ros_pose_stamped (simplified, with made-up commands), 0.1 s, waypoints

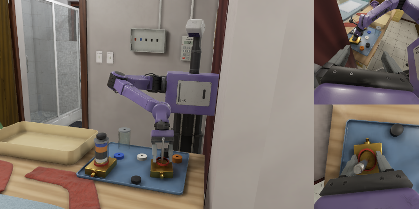R 607 -155 66, 48 9 -87, 16 -99 -1, 55. L 392 130 338, 26 -83 -49, -97 -24 -9, 94. Base. Camera 1495 -147 521, -97 -5 -24, -6 100 5
right_pose: {position: {x: 0.6066, y: -0.1548, z: 0.0665}, orientation: {x: -0.964, y: -0.077, z: -0.252, w: 0.025}}
right_gripper: {position: 0.0552}
left_pose: {position: {x: 0.3918, y: 0.1304, z: 0.3382}, orientation: {x: 0.666, y: -0.549, z: 0.421, w: 0.278}}
left_gripper: {position: 0.0940}
base: {forward: 0.0000, left: 0.0000, turn_left: 0.000}

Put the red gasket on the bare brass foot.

right_pose: {position: {x: 0.6068, y: -0.1555, z: 0.0667}, orientation: {x: -0.965, y: -0.077, z: -0.248, w: 0.019}}
right_gripper: {position: 0.0550}
left_pose: {position: {x: 0.3919, y: 0.1301, z: 0.3384}, orientation: {x: 0.666, y: -0.549, z: 0.421, w: 0.278}}
